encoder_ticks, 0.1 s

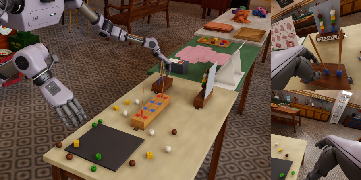R joints 18 40 108 46 -82 35, 550 -401 334, 4 37 -93, 97 -23 -6, 96, tips 15 -12 123, 26 105 124, 5 106 125, -16 106 122, -40 102 103. L joints 13 44 56 56 -44 6, 476 648 94, 7 -25 -96, -87 -50 6, 8, tips 15 -30 124, 22 -63 126, 5 -43 74, -11 -40 66, -27 -38 59. Torso joints 590. Base. Camera 1137 -1116 857, -40 81 -43, 88 46 6
2255,2506,3278,2577,1113,2447,96,15,-12,123,26,105,124,5,106,125,-16,106,122,-40,102,103,2198,2554,2688,2683,1547,2115,8,15,-30,124,22,-63,126,5,-43,74,-11,-40,66,-27,-38,59,590,0,0,2048

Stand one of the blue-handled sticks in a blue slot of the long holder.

2255,2506,3278,2577,1113,2447,96,15,-12,123,26,105,124,5,106,125,-16,106,122,-40,102,103,2195,2553,2693,2680,1547,2120,8,15,-30,124,22,-63,126,5,-43,74,-11,-40,66,-27,-37,59,590,0,0,2048
